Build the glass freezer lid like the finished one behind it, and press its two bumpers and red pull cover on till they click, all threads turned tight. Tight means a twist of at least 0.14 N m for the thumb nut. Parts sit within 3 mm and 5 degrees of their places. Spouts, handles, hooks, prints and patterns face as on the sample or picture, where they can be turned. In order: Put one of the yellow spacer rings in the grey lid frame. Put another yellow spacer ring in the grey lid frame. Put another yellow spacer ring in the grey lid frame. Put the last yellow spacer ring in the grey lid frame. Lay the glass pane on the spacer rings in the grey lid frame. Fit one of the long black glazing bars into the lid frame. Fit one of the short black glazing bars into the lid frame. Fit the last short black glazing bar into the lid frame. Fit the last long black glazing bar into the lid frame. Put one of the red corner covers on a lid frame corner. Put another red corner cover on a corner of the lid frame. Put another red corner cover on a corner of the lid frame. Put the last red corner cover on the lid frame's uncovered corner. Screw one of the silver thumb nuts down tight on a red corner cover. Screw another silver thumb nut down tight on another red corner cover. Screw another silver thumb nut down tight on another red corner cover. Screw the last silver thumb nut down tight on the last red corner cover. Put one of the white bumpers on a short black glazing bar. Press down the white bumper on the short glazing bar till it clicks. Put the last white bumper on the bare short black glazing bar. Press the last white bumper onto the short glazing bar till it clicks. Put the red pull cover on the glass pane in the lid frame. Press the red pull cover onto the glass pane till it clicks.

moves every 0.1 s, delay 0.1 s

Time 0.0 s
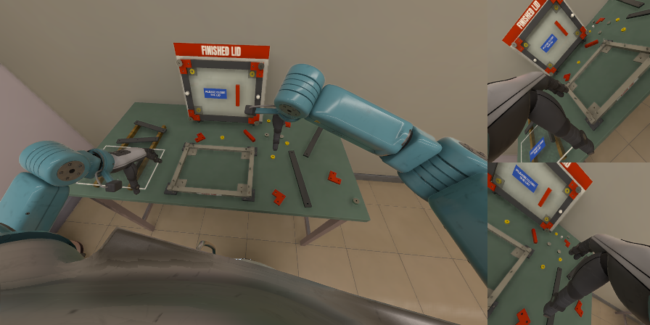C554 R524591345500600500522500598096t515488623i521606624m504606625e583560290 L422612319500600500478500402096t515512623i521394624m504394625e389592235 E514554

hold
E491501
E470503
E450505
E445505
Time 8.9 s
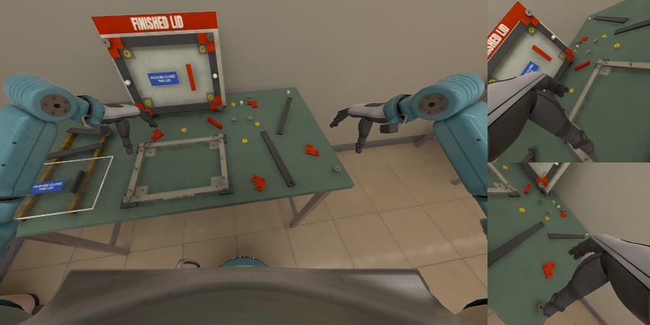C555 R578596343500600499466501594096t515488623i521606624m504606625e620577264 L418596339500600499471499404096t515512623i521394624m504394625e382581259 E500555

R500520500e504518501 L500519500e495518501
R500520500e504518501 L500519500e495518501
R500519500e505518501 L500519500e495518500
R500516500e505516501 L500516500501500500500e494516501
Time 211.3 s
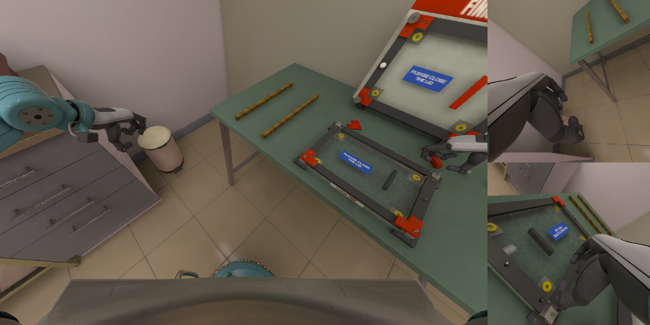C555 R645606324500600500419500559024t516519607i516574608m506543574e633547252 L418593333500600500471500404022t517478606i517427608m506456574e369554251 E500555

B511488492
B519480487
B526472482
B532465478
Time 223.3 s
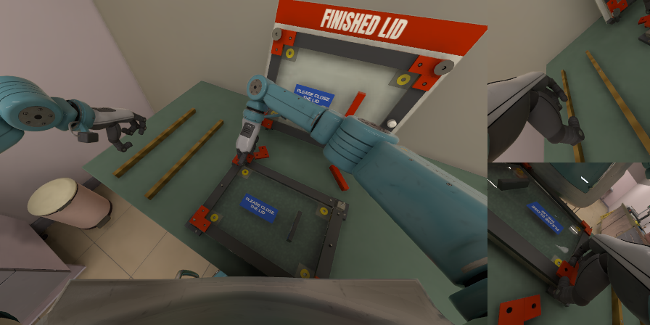C555 R501617335500600500451500413014t518526607i518566608m506544563e553563305 L418593333500600500471500404022t517478606i517427608m506456574e369554251 E500555

hold
hold
R501500500503500506500
R502501499507501512500
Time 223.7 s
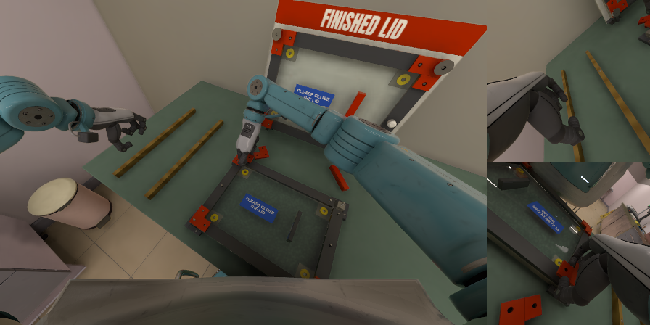C555 R501617335499600501451500413014t518526607i518566608m506544563e556564305 L418593333500600500471500404022t517478606i517427608m506456574e369554251 E500555

R503501499508501515500
R503500500508501515500
R502500500508501515500
R502501499509500516500
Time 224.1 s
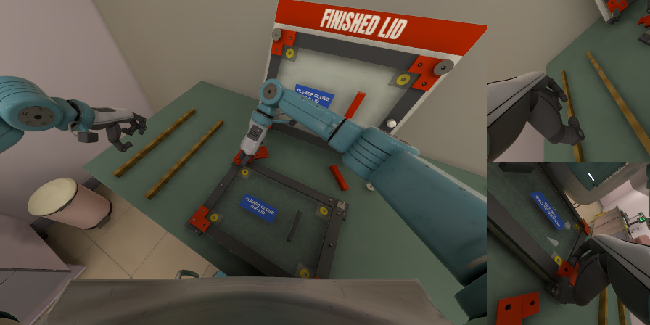C555 R501617335478597512450500413014t518526607i518566608m506544563e570570301 L418593333500600500471500404022t517478606i517427608m506456574e369554251 E500555

R502502499509500516500
R503502500508501515500
R503502500508501515500
R502501500509501515500
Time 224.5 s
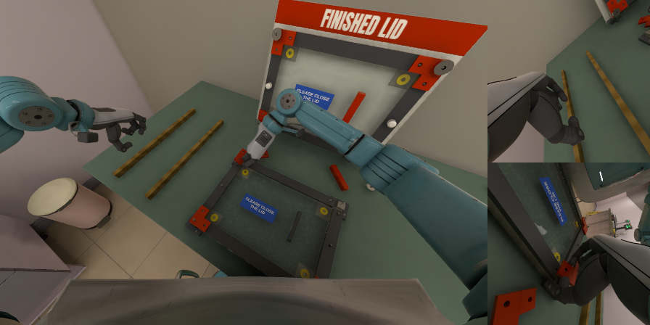C555 R501617336457587524449499414014t518526607i518566608m506544563e580577295 L418593333500600500471500404022t517478606i517427608m506456574e369554251 E500555

R502501500509501515500
R502502500508500515500e516513484
R502503500508500515500
R501503500509501515500
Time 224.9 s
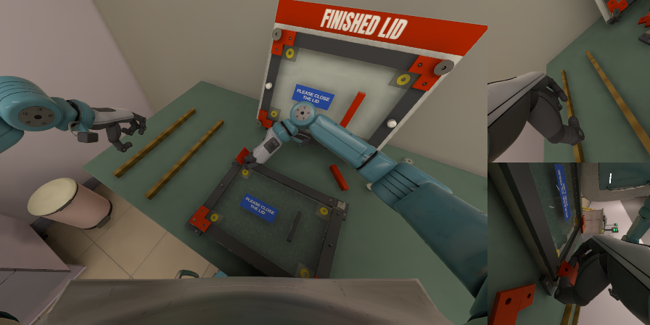C555 R501617336440572534449498414014t518526607i518566608m506544563e587583289 L418593333500600500471500404022t517478606i517427608m506456574e369554251 E500555

R501503500509501515500
R501503499508500514500
R501504500505500509500
R500500500500500500500
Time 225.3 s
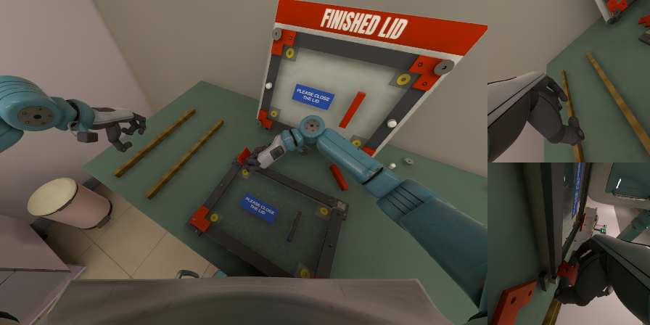C555 R501617336428556541449497414014t518526607i518566608m506544563e589588283 L418593333500600500471500404022t517478606i517427608m506456574e369554251 E500555

hold
hold
hold
hold
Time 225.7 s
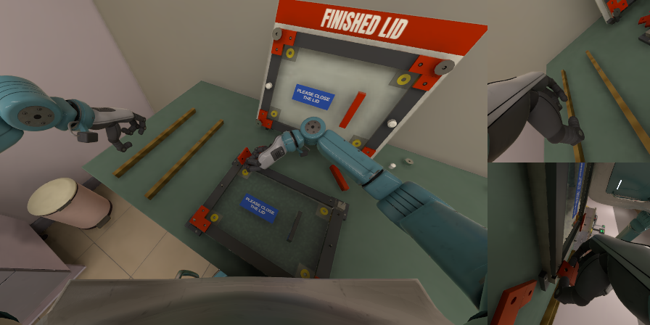C555 R501617336428556541449497414014t518526607i518566608m506544563e589588283 L418593333500600500471500404022t517478606i517427608m506456574e369554251 E500555

hold
R500500500499500499500
R499498500496500493500
R498496500493500487500
R498495501491499484500
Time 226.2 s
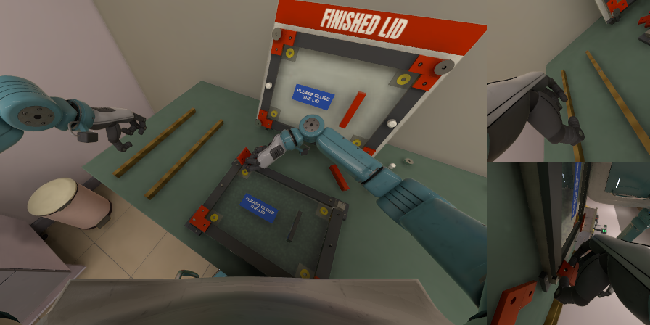C555 R501617336432562539449498414014t518526607i518566608m506544563e589587284 L418593333500600500471500404022t517478606i517427608m506456574e369554251 E500555

R498495501490499483500
R498495501490500483500
R498496500491500483500
R498497500491500483500
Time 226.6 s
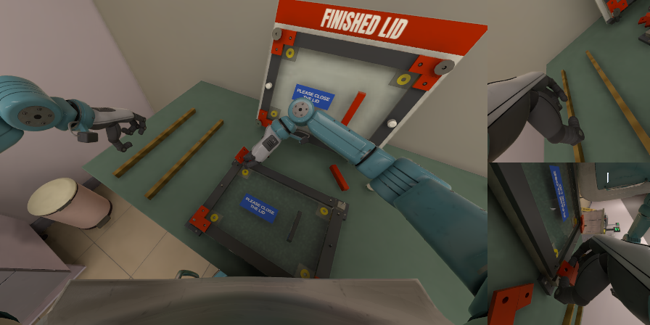C555 R501616336452583528449499414014t518526607i518566608m506544563e582578294 L418593333500600500471500404022t517478606i517427608m506456574e369554251 E500555

R497497500491499483500
R497498500490499483500
R497499499490500483500
R497500500491500483500
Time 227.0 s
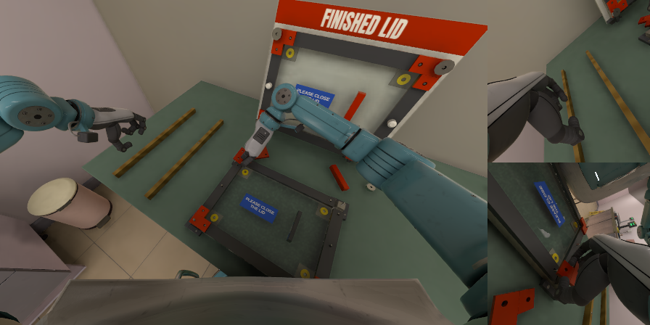C555 R501616335474595515449500414014t518526607i518566608m506544563e571571301 L418593333500600500471500404022t517478606i517427608m506456574e369554251 E500555

R497500500491500483500
R497501500491499483500
R497502500492499485500
R498501501495500490500
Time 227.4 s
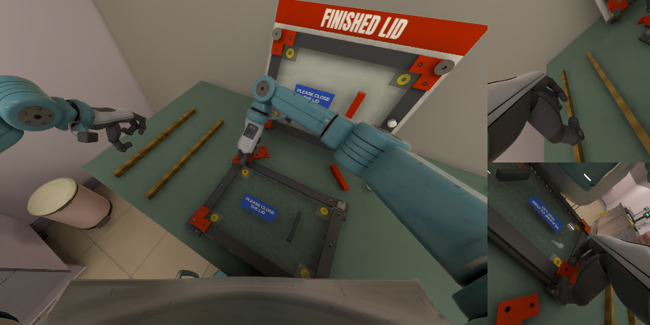C555 R501616335498600503450501413014t518526607i518566608m506544563e557564304 L418593333500600500471500404022t517478606i517427608m506456574e369554251 E500555

hold
hold
hold
hold
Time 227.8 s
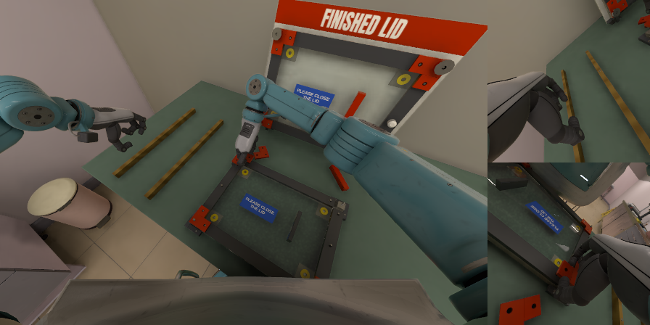C555 R501616335501600501450502413014t518526607i518566608m506544563e554563305 L418593333500600500471500404022t517478606i517427608m506456574e369554251 E500555

R500501499499500501500
R501502499498499501500
R501503500
R500504500500499501500
R500505500
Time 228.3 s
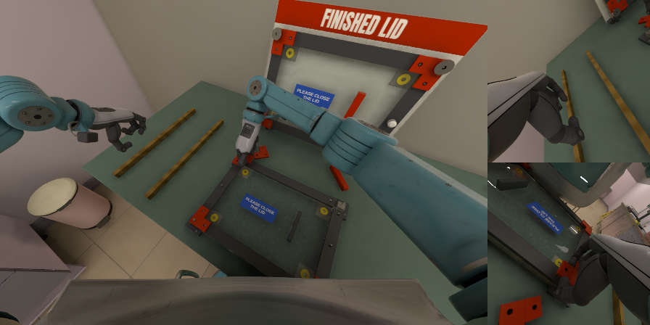C555 R501617335500600500451500413014t518526607i518566608m506544563e553564304 L418593333500600500471500404022t517478606i517427608m506456574e369554251 E500555

R500506500t501508496m500501500
R500506500
R500506500
R500506500
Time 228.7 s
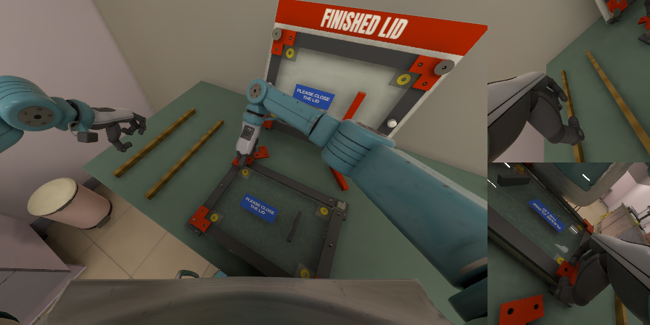C555 R501620335500600500451500413015t518526607i518566608m506545563e553565304 L418593333500600500471500404022t517478606i517427608m506456574e369554251 E500555

R500506500
R500506500
R500506500
R500504500
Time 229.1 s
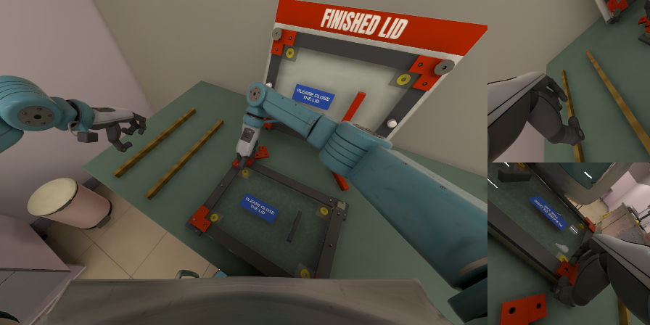C555 R501622335500600500451500413015t518526607i518566608m506545563e552565304 L418593333500600500471500404022t517478606i517427608m506456574e369554251 E500555

R500500500
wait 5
Rt500505498i501493497
Rt500502499i500497499
Rt500499500i500501500
Rt500498500
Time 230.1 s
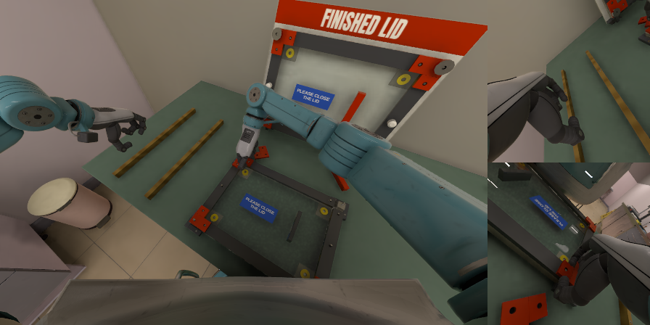C555 R501622335500600500451500413015t519526607i518567609m506545563e552565304 L418593333500600500471500404022t517478606i517427608m506456574e369554251 E500555

Rt500497500i500502500
Rt500497500i500502500
Ri500503500
Rt499500500m500499504
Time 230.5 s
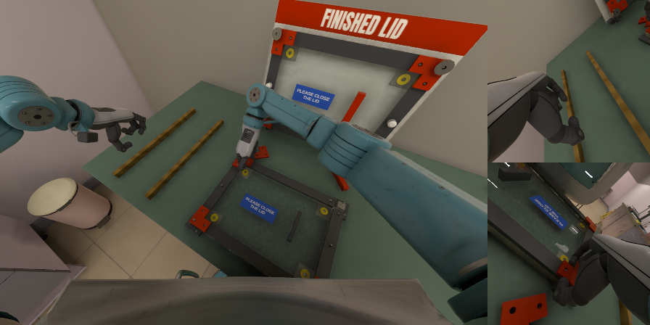C555 R501622335500600500451500413020t519522607i518569609m506545563e552565304 L418593333500600500471500404022t517478606i517427608m506456574e369554251 E500555

R500498500m500498507
R500488500i499501499m500498508
R500478500i499500499m500500506
R500471500t499501499m500501504
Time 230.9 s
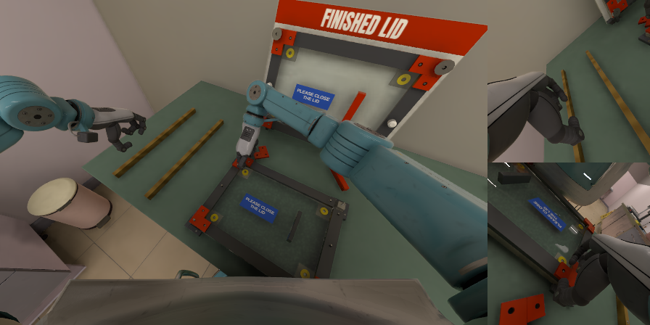C555 R501618335500600500451500413019t518523607i517571608m506543571e553564304 L418593333500600500471500404022t517478606i517427608m506456574e369554251 E500555

R500469500
R500474500m500500502
R500481500499500500500
R500489500
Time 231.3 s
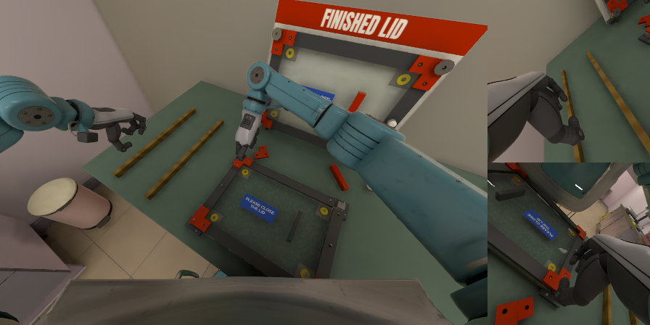C555 R501607335500600500451500413019t517524606i517571608m506544574e555560306 L418593333500600500471500404022t517478606i517427608m506456574e369554251 E500555

R500496500
hold
hold
B498498495
B491493482
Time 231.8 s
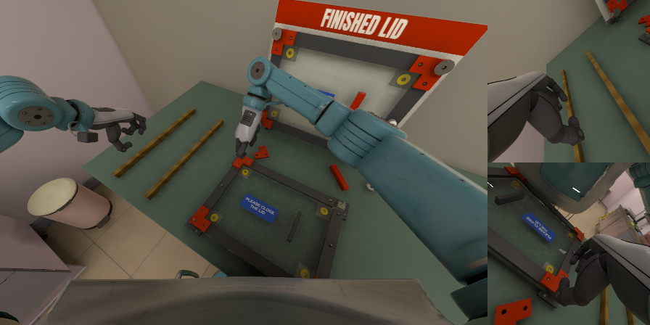C555 R501606335500600499451499413018t517524606i517571608m506544574e555560305 L418593333500600500471500404022t517478606i517427608m506456574e369554251 E500555

B482486464
B474481449
B469478441
B469478441
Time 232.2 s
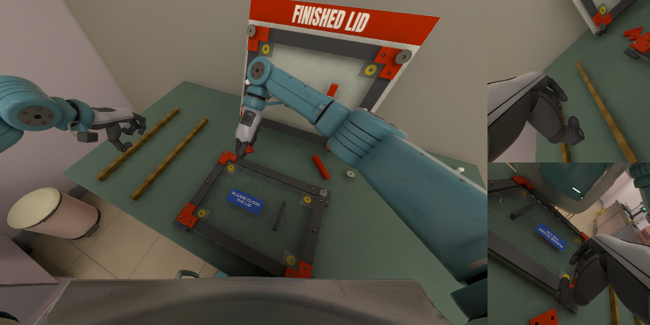C555 R501606335500600499451499413018t517524606i517571608m506544574e558560302 L418593333500600500471500404022t517478606i517427608m506456574e371554252 E500555

B473481449
B481486462
B490493480
B496496489
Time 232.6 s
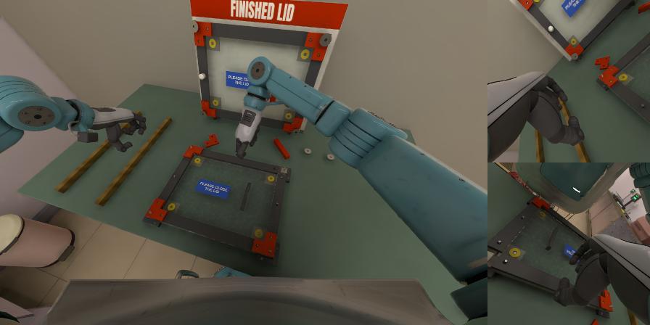C555 R501605335499600500451499413018t517524606i517571608m506544574e555560306 L418593333499600500471500404022t517478606i517427608m506456574e368554251 E500555

B494491481
B486483464
B479475449
B476471441
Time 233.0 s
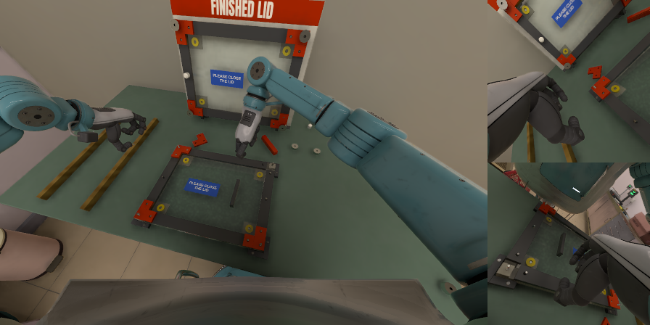C555 R501606334500600499451499413018t517524606i517571608m506544574e555560305 L418594333500600500471500404022t517478606i517427608m506456574e369554250 E500555

B476472441
B479476449
B485483463
B493491482
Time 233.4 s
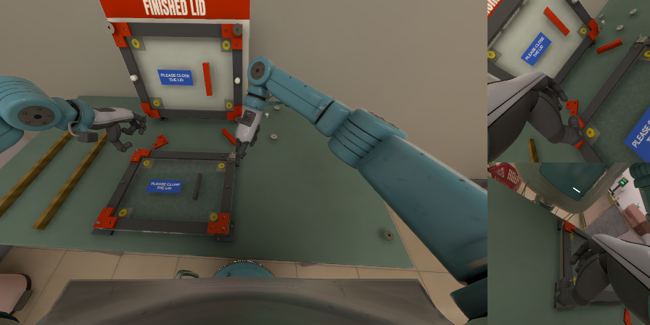C555 R501606335500600499451499413018t517524606i517571608m506544574e556560305 L418593333500600500471500404022t517478606i517427608m506456574e369554252 E500555

hold
hold
hold
hold
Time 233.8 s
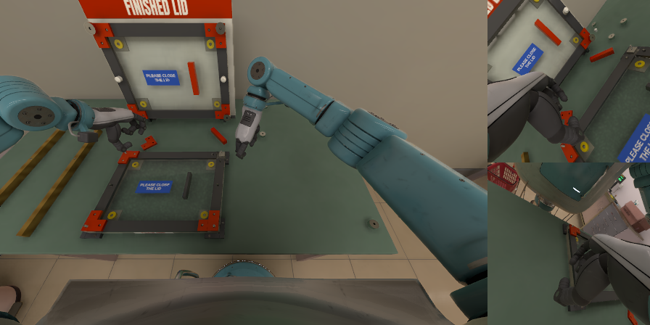C555 R501606335500600499451499413018t517524606i517571608m506544574e555560306 L418593333500600500471500404022t517478606i517427608m506456574e369554251 E500555

hold
hold
hold
R511498500500502500500 L495504510500502500500t500502500i500499500
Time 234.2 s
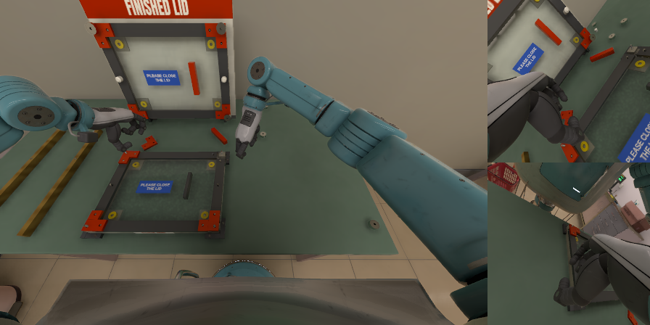C555 R501606335500600499451499413018t517524606i517571608m506544574e555560306 L418593333500600500471500404022t517478606i517427608m506456574e369554251 E500555

R521496500500505500500e528498501 L489509522500506500500
R524496500500511500500e537499499 L483513533500511500500i500499500
R521497500500516500500 L480515540500515500500
R520497500500519500500 L477517543500518500500
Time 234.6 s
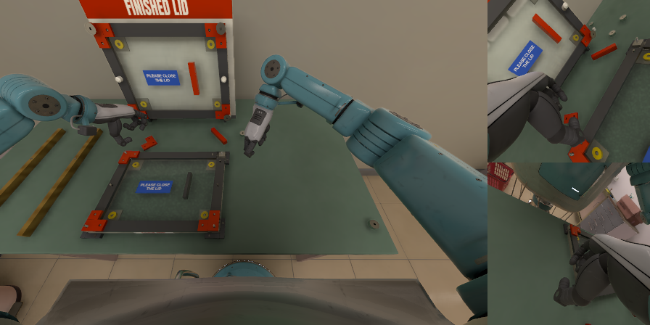C555 R509604335500600500439500421018t517524606i517571608m506544574e568560305 L411598345500600500458500409024t517480606i516426608m506456574e372559258 E500555

R520497501499520500500 L477520543500519501500
R519497500499520500500 L479525539501518501500
R519497500500519500500 L483532532501518501500
R519497500500519500500 L488536521500516501500
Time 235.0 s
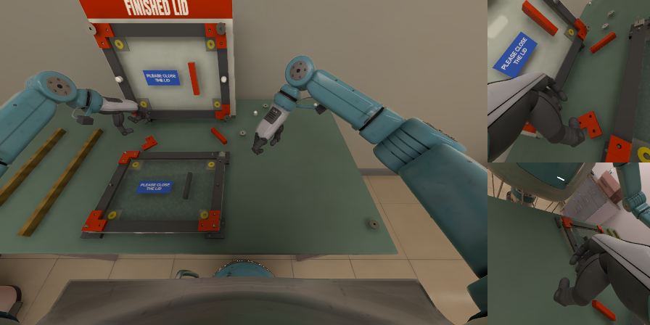C555 R517603335500600499421500439018t517524606i517571608m506544574e579562303 L403607360501600500438501422024t517480606i516426608m506456574e380564270 E500555

R520497500500519500500 L494535511500513501500
R520497500500520500500 L497530504500508501500
R519496500500520500500 L498522501
R519497500500519500500 L499512500
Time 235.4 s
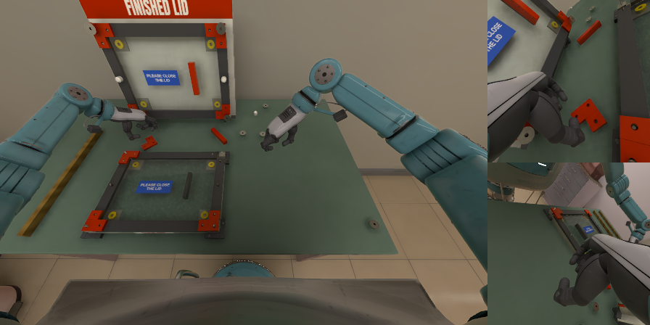C555 R526601335500600500406500467018t517524606i517571608m506544574e595564296 L401621364501600500426501433024t517480606i516426608m506456574e391568281 E500555

R519497500500519500500 L499504500
R520497500500519500500
R520497500500519500500
R519497500500519500500
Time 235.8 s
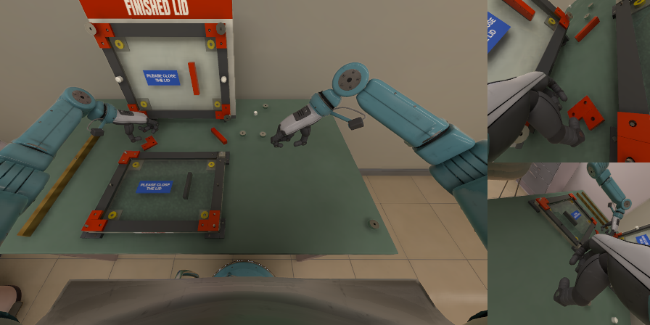C555 R534600336501600500400501495018t517524606i517571608m506544574e605564289 L401622364500600500426500433024t517480606i516426608m506456574e392568281 E500555

R519497500500520500500
R519497500500520500500
R519497500500519500500
R519497500500519500500
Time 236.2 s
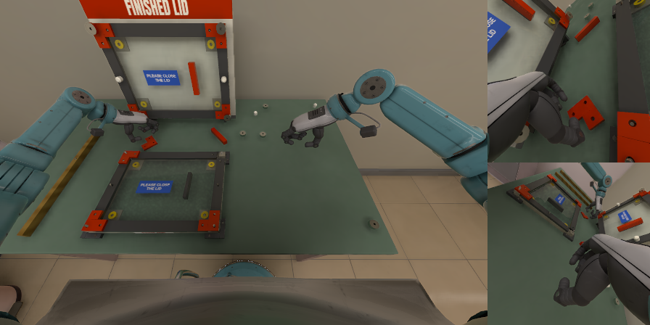C555 R542599336500600500403501523018t517524606i517571608m506544574e613563281 L401622364500600500426500433024t517480606i516426608m506456574e392568281 E500555

R519497500500519500500
R520497500500519500500
R520497500500519500500
R519497500500519500500
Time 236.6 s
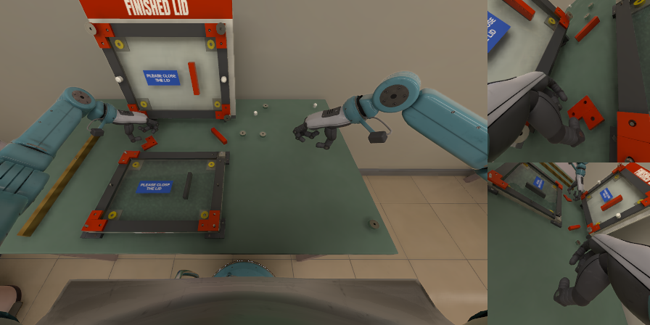C555 R551597336500600499413500550018t517524606i517571608m506544574e620560274 L401622364500600500426500433024t517480606i516426608m506456574e392568281 E500555

R519497500500520500500
R519496500500520500500
R519496500500519500500
R519497500500519500500
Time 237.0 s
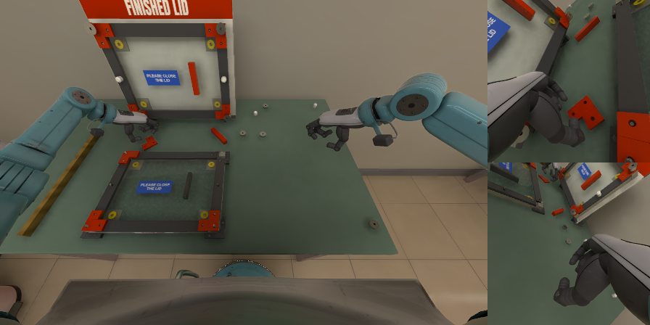C555 R559596336500600500431500572018t517524606i517571608m506544574e625557268 L401622364500600500426500433024t517480606i516426608m506456574e392568281 E500555

R520497500500519500500
R520497500500520500500
R519497500500519499500
R520497500500517499500
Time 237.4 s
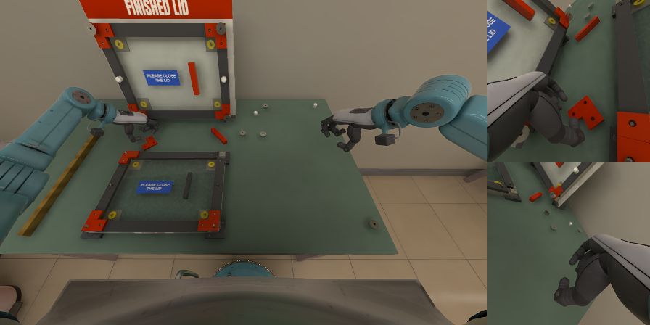C555 R567595336500600500454500589018t517524606i517571608m506544574e628555263 L401622364500600500426500433024t517480606i516426608m506456574e392568281 E500555

R522497500500515500500
R522497500500509500500
R520496500
R512497500
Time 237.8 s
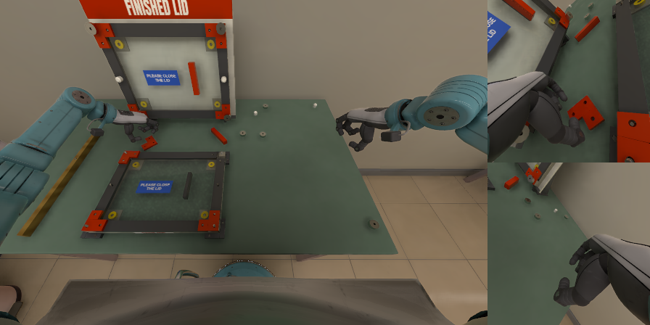C555 R576593336500600500467500594018t517524606i517571608m506544574e631552258 L401622364500600500426500433024t517480606i516426608m506456574e392568281 E500555

hold
hold
hold
L500505502
L500510504
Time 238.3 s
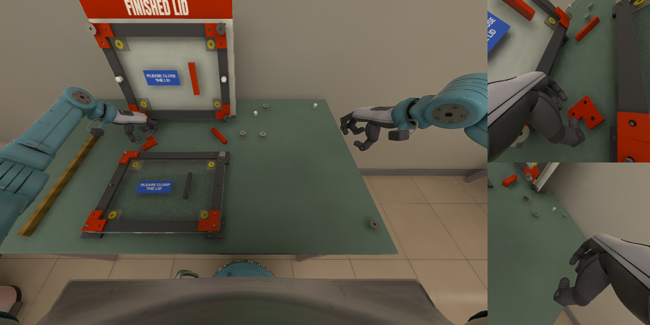C555 R577593336500600500467500594018t517524606i517571608m506544574e631551258 L401622364500600500426500433024t517480606i516426608m506456574e392568281 E500555

L501513503
L501513501
R500500500 L500510500
L500507500t500498500i500503500
